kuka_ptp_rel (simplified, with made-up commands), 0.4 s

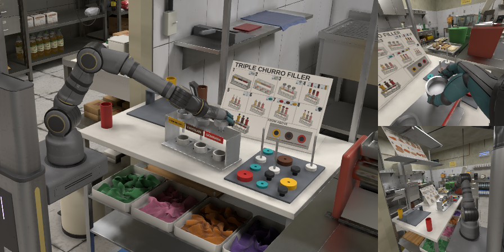R joints 67 20 3 96 68 30 -23, 406 -438 168, 72 21 -67, 25 -97 -3, 49, tips 12 8 104, 18 70 105, 3 71 106. Torso joints 502. Base. Camera -1021 -1308 890, 74 53 -41, 59 -81 3

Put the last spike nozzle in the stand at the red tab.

PTP_REL {A1 0.81, A2 1.29, A3 0.99, A4 0.92, A5 3.29, A6 -0.96, A7 -4.16}
GRIP(34.3)
